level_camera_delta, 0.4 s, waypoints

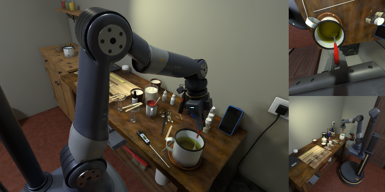R 240 426 469, 27 94 -21, 61 0 79, 15. Base. Camera 618, 2 54 84, 100 -4 0

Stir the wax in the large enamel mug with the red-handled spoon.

R447500519500500499493 B500500500
